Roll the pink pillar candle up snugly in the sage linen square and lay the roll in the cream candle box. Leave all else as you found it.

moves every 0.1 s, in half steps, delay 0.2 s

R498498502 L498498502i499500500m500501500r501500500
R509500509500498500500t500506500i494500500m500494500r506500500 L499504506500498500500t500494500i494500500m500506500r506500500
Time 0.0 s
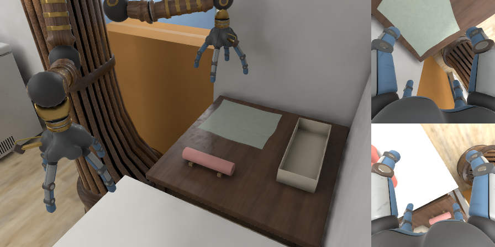C536 R416650396500600500536500593196t500390679i609500679m500609679r391500679e387603493 L530639544500600500464500407195t500610679i610500679m500390679r390500679e426575553

R526502519500494500500t500512500i489500500m500489500r511500500 L499512512500494500500t500488500i488500500m500512500r512500500
R547504531500490500500t500511500i489500500m500489500r511500500 L500516516500492500500t500489500i488500500m500512500r512500500
R567508544500488500500t500508500i489500500m500489500r511500500 L500516516500492500500t500491500i489500500m500511500r511500500
R579510550500486500500t500506500i489500500m500489500r511500500 L498520518500490500500t500494500i489500500m500511500r511500500
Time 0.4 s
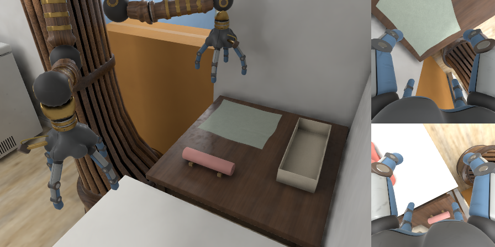C536 R420651398500600500534500594182t500400679i601500679m500601679r399500679e387603494 L530641545500600500466500406181t500601679i600500679m500400679r400500679e426575554

R584512552500484500500t500505500i489500500m500489500r511500500 L496528524500488498500t500495500i489500500m500511500r511500500
R584512552500484498500t500506500i489500500m500489500r511500500 L499532526498486498500t500494500i489500500m500511500r511500500
R584512554500484498500t500507500i489500500m500489500r511500500 L499534526498484500500t500493500i489500500m500511500r511500500
R584510554500484498500t500508500i489500500m500489500r511500500 L497534526500484500500t500492500i489500500m500511500r511500500
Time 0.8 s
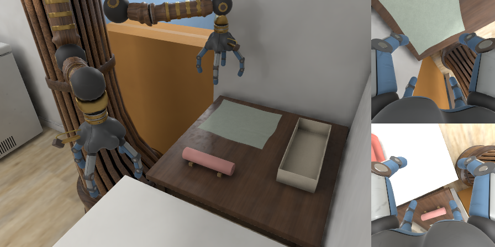C536 R437654408499600500523500597161t500408679i588500679m500587679r413500679e390604499 L530647549500600500474500403159t500592679i587500679m500413679r413500679e425576555

R586512554500484500500t500508500i489500500m500489500r511500500 L497534526500484500500t500492500i489500500m500511500r511500500
R586512554500484500500t500508500i489500500m500489500r511500500 L499534526500484500500t500491500i488500500m500512500r512500500
R586512552500484498500t500509500i489500500m500489500r511500500 L499536528500484500500t500491500i488500500m500512500r512500500
R584510552500484498500t500509500i488500500m500488500r512500500 L497536528500484500500t500491500i488500500m500512500r512500500
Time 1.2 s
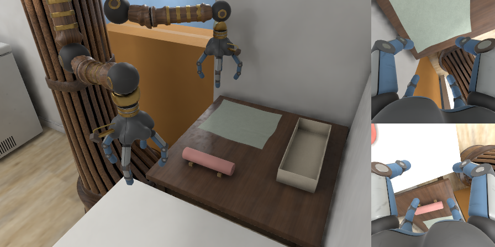C536 R456657420499600500511500599137t500418679i574500679m500574679r426500679e392604501 L529654554500600500487500401136t500582679i574500679m500426679r426500679e425578557

R582510554500484498500t500509500i488500500m500488500r512500500 L499534528500484498500t500491500i488500500m500512500r512500500
R584510554500482498500t500510500i495500500m500495500r505500500 L499534528500484500500t500490500i488500500m500512500r512500500
R584512552500482498500t500511500i495500500m500495500r505500500 L497536526500484500500t500488500i488500500m500512500r512500500
R586512552500484498500t500512500 L497536526500484500500t500488500i487500500m500513500r513500500
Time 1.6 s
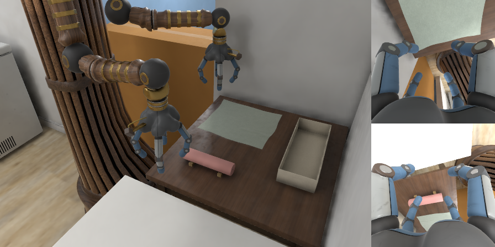C536 R475660431499600500499500600112t500429679i560500679m500560679r440500679e396604499 L529662560500600500499500400110t500570679i559500679m500441679r441500679e426579558

R586510552500484498500t500503499i492500498m500492498r508500498e528488463 L499532526500484498500t500488500i487500500m500513500r513500500
R584510554502484498500t500510497i482500495m500482495r518500495 L499532526500484500500t500487500i487500500m500513500r513500500
R582512552502484498500t500503499i498500499m500498499r502500499 L499532526500484500500t500487500i487500500m500513500r513500500
R577522549500486498500t500502501i506500502m500506502r494500502 L498528524500488500500t500487500i494500500m500506500r506500500
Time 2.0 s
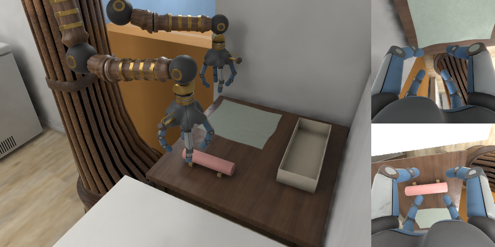C536 R494663442499600500486500599096t500440679i554500678m500554678r446500678e402602493 L529670565500600500511500401079t500555679i544500679m500456679r456500679e427580559

R564536542500488498500 L498520516500492498500t500487499i494500499m500506499r506500499
R543542528500492498500t500499501m500506501 L497514512500492498500t500487499
R520540514i502500500r498500500 L497512512500494500500t500494498i488500496m500512496r512500496
R502528504 L497510510500496500500t500499500i498500500m500502500r502500500
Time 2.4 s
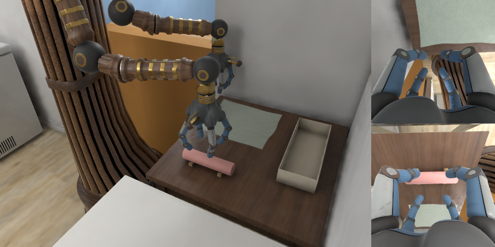C536 R510670452499600500476500597094t500443679i556500679m500556679r444500679e411598487 L529676569500600500520500402053t500538679i534500679m500466679r466500679e428581560

R498512502 L499504506t500499499i498500499m500502499r502500499
R498500502500500498500 Lt500490496i490500495m500510495r510500495
R498498502 Lt500499501i502500501m500498501r498500501
Lt500501500i499500500m500501500r501500500
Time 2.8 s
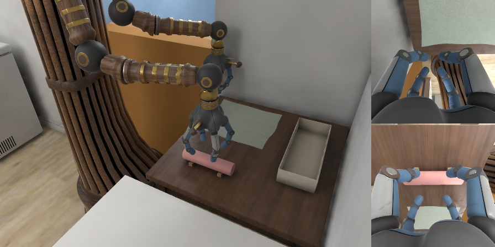C536 R511675453499600500475500597096t500443679i557500679m500558679r443500679e413598487 L529678570500600500523500403043t500533678i529500677m500471677r471500677e428581561

Lt500497499i494500498m500506498r506500498
Lt500501501i505500502m500495502r495500502
R496496504 L498498504
hold
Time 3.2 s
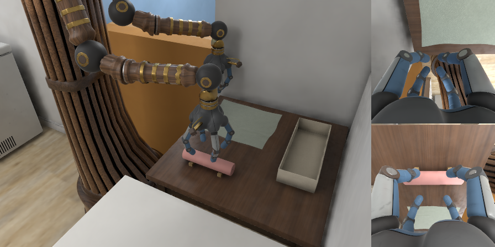C536 R511675453500600500475500597096t500443679i557500679m500558679r443500679e412598487 L529678570500600500523500403032t500529676i523500675m500477675r477500675e428581561

Lt500501501
hold
L498498502
hold
Le500518522
Le496534545
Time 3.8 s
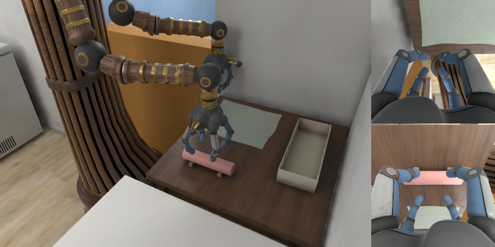C536 R511675453500600500475500597096t500443679i557500679m500558679r443500679e412598487 L529678571500600500523500403044t500532679i532500679m500468679r468500679e428581561

R498496502 Le497538553
Le499534552
Le501534554
Le504532556
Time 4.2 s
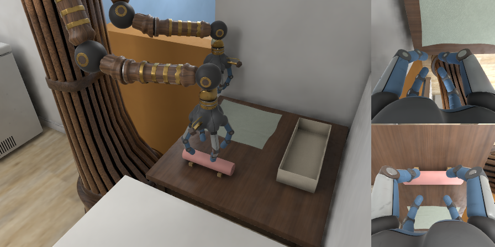C536 R511675453500600500475500597096t500443679i557500679m500558679r443500679e412598487 L529678570500600501523501403044t500532679i532500679m500468679r468500679e426587568

Le508530556
Le509528553
Le511526553
Le514524555
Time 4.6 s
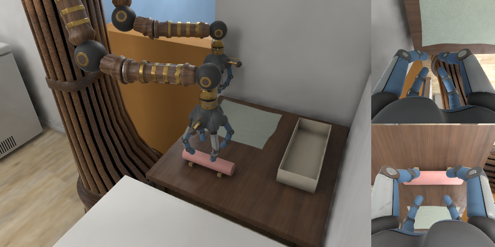C536 R511675453500600500475500597096t500443679i557500679m500558679r443500679e412598487 L529678571500600501523501403044t500532679i532500679m500468679r468500679e425594580

Le516522555
Le518520555
Le517516545
hold
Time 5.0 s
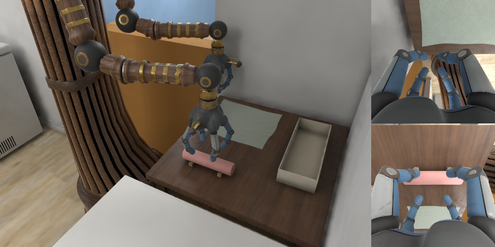C536 R511675453500600500475500597096t500443679i557500679m500558679r443500679e412598487 L529678571500600501523501403044t500532679i532500679m500468679r468500679e427599593

hold
hold
hold
hold
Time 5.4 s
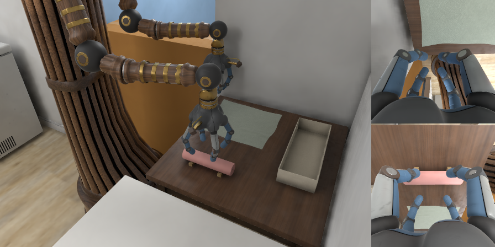C536 R511675453500600500475500597096t500443679i557500679m500558679r443500679e412598487 L529678571500600500523500403044t500532679i532500679m500468679r468500679e428601599

R494498501 L498498500 B500500502
R490498499 L496498498 B501499504
R488498497500502500500 L496500496500502500500 B501499505
R487498495 L495500492 B502498506
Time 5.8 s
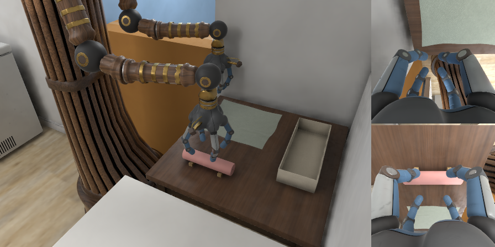C536 R511675453500600500475500597096t500443679i557500679m500558679r443500679e412598487 L529678571500600500523500403044t500532679i532500679m500468679r468500679e428601599

R483498494500504500500 L495500490500504500500 B502498507
R481498492500504500500 L493498491 B502498508
R477498492500504500500 L493498489498504500500 B502498510
R475498492500504500500 L493498487498504500500 B503497512
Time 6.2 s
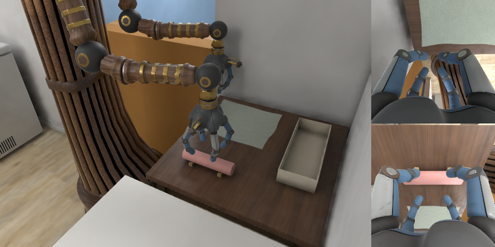C536 R511675453500600500475500597096t500443679i557500679m500558679r443500679e412599488 L529678570500600501523501403044t500532679i532500679m500468679r468500679e428601598

R473498491500504500500 L493500487500506500500 B503497513
R470498485500506500500 L492500485500506500500 B503497513
R468498485500506500500 L492500483500506500500 B503497514
R464498485498506500500 L490498481500506500500 B504496516
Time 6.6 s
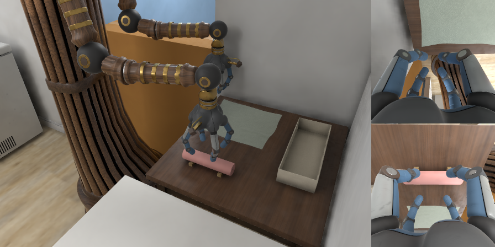C536 R511675453500600500474500597096t500443679i557500679m500558679r443500679e413600489 L529678571500600500523500403044t500532679i532500679m500468679r468500679e428601597

R462498486498508500500 L490498479500506500500 B504496517
R460498484500508500500 L490498477498508500500 B504496518
R460498484500508502500 L490498477498508500500 B504496519
R458498482500508502500 L488498477500508500500 B505495520
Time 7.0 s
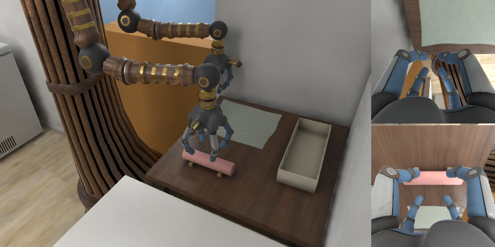C536 R510674453501600500475500597096t500443679i557500679m500558679r443500679e413602492 L529678570500600500523500403044t500532679i532500679m500468679r468500679e428600596

R456498480498508500500 L489500475500508500500 B505495520
R454500481498508500500 L489500473500508500500 B505495521
R454498481500508500500 L487500475500508500500 B505495522
R452498479500508500500 L487498473500510498500 B505495523
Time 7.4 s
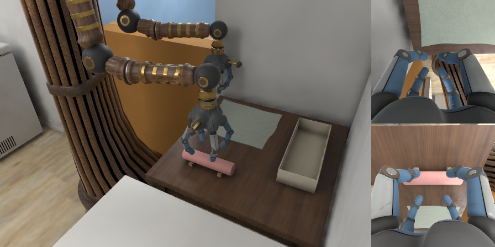C536 R510675453500600500475500597096t500443679i557500679m500558679r443500679e415604496 L529678570500600500523500403044t500532679i532500679m500468679r468500679e427600594

R450498479500510502500 L487498471500510498500 B505495523
R450498479498510502500 L487498471498510500500 B506494524
R450498479498510500500 L487500471498510500500 B506494524
R447500475500510500500 L487500471500508500500 B506494524
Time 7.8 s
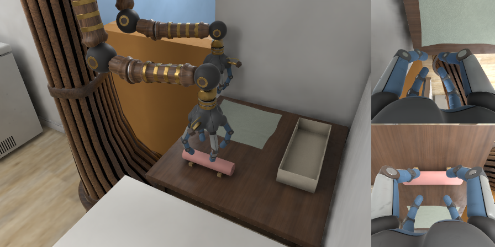C536 R510674453500600500475500597096t500443679i557500679m500558679r443500679e417605500 L529678570500600500522500403044t500532679i532500679m500468679r468500679e427600593

R447498477500508502500 L487498469500508500500 B506494524
R445498477498510502500 L485498469500510500500 B506494525
R447498477498510500500 L485498469500510500500 B505495525
R447498477500510500500 L487498471500510500500 B505495524
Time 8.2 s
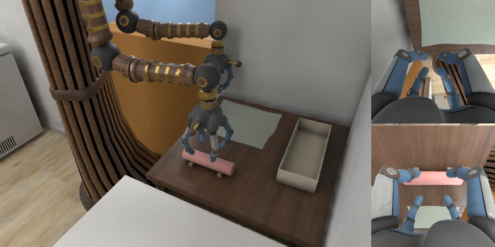C536 R511674453500600500475500597096t500443679i557500679m500558679r443500679e420606505 L529678570500600500523500403044t500532679i532500679m500468679r468500679e427599591

R447496477500510500500 L487498469498510500500 B506494524
R447498477500510502500 L487500469498510500500 B506494524
R449500475500510502500 L487500469500510500500 B506494524
R450500479500508500500 L487498469500510500500 B506495524
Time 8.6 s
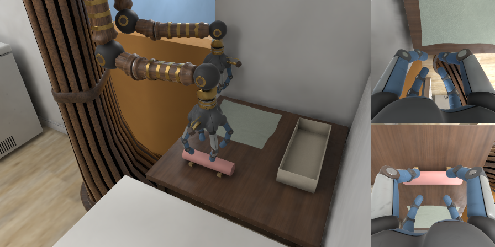C536 R510674453501600500475500597096t500443679i557500679m500558679r443500679e422606510 L529678570500600500523500403044t500532679i532500679m500468679r468500679e426599590

R450498479498508500500 L487498471500508500500 B506495524
R450496479498510500500e492498523 L487498473500508500500 B505495523
R450498481500510502500 L487498473498510500500 B505494522
R452498479500508502500 L487498473498510500500 B505495521
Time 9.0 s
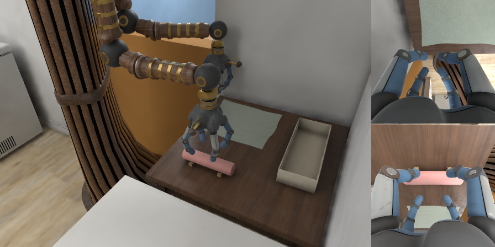C536 R511675453500600500474500597096t500443679i557500679m500558679r443500679e425606514 L529678571500600500523500403044t500532679i532500679m500468679r468500679e426599588

R456500480498508500500 L487500473500508500500 B505495521
R458498480498508500500 L489500473500508500500 B505495520
R458498482500508500500 L490498477500508500500 B504495519
R460498482500508500500 L490498479500506500500 B504496518
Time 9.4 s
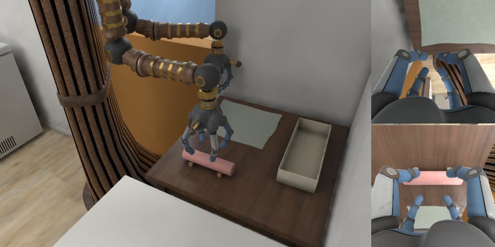C536 R511675453500600500475500597096t500443679i557500679m500558679r443500679e429605518 L529678570500600500523500403044t500532679i532500679m500468679r468500679e426599587

R462498484500506500500 L488498479500506500500 B504496518
R462498486500506500500 L490498479500506500500 B504496517
R467498487500506502500 L492500481500506500500 B504497515
R468498485498506502500 L492500483498506500500 B503497514
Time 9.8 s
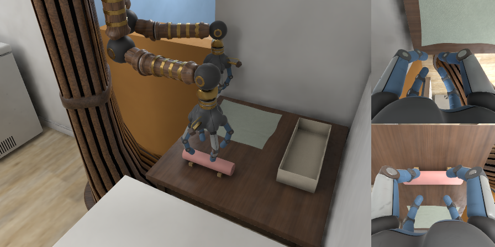C536 R511674453501600500474500597096t500443679i557500679m500558679r443500679e431605521 L528678571500600500523500403044t500532679i532500679m500468679r468500679e426598586

R473498487498506500500 L492498485498506500500 B503497513
R473498489e501498512 L491498487500504498500 B503497512
R475498490500504500500 L493498487500504498500 B503497511
R479498492500504500500 L493500491500504500500 B502498509
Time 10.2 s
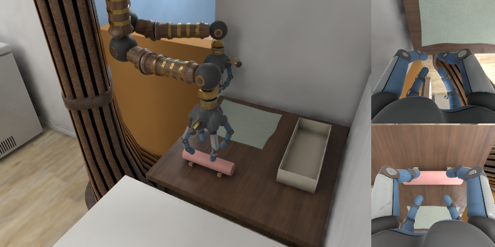C536 R511674453500600500475500597096t500443679i557500679m500558679r443500679e433605523 L529678571500600500523500403044t500532679i532500679m500468679r468500679e426598585

R483498494500504500500 L495498490 B502498508
R483498496 L495498492500502500500 B501498507
R485498495500502500500 L495498494500502500500 B501499506
R489500495 L496498496500502500500 B501500504
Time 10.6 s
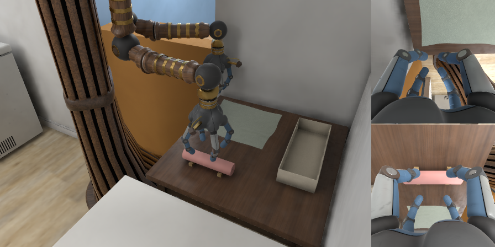C536 R511674453500600500475500597096t500443679i557500679m500558679r443500679e435604525 L529678571500600500523500403044t500532679i532500679m500468679r468500679e426598585

R494498499 L496498498
R496498502
hold
hold
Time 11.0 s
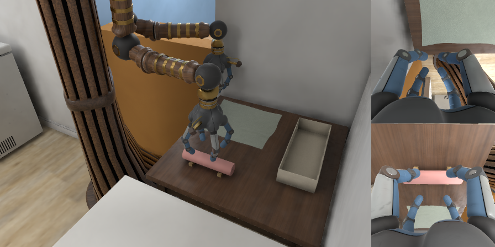C536 R511674453500600500474500597096t500443679i557500679m500558679r443500679e435604525 L529678571500600500523500403044t500532679i532500679m500468679r468500679e426598584

R500518500
R502538500
R500548500
R498548500
R498542502
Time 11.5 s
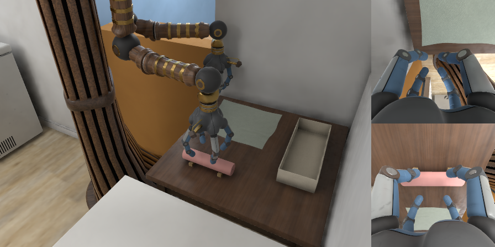C536 R511679453500600500474500597096t500443679i557500679m500558679r443500679e435604525 L529678571500600500523500403044t500532679i532500679m500468679r468500679e426598584

R498534502
R498526502
R498522502
R496512502
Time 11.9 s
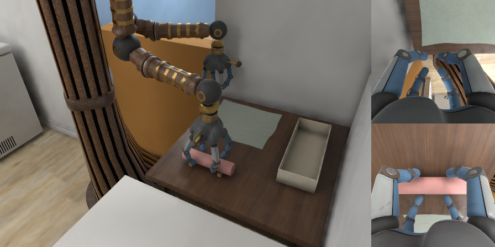C536 R511689453500600501474499597096t500443679i557500679m500558679r443500679e436605523 L529678571500600500523500403044t500532679i532500679m500468679r468500679e426598584

hold
R498498500
Rt500503500i497500500m500497500r503500500
Rt500509500i491500500m500492500r509500500
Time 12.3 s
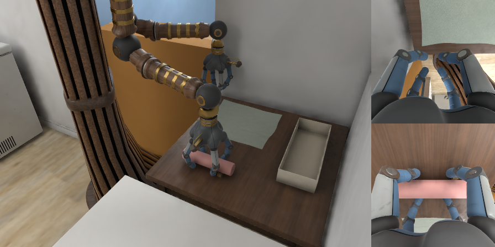C536 R511692453500600500474500597096t500443679i557500679m500558679r443500679e436605523 L529678571500600500523500403044t500532679i532500679m500468679r468500679e426598584

Rt500512500i488500500m500488500r512500500
Rt500513500i488500500m500488500r512500500
Rt500513500i488500500m500488500r512500500
Rt500500499i488500500m500488500r512500500
Rt500502499i498500499m500497499r503499499
